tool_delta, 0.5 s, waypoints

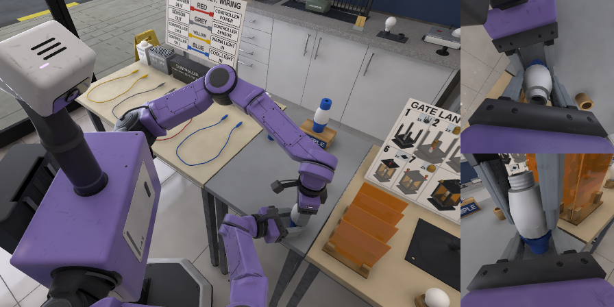R 206 739 413, 93 26 26, 27 0 -96, 53. L 205 692 413, 0 100 0, 15 0 99, 53. Base. Camera 769, 0 73 68, 100 0 0

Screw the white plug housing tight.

R500500500500500500490 L500501500500500440511 B500500500
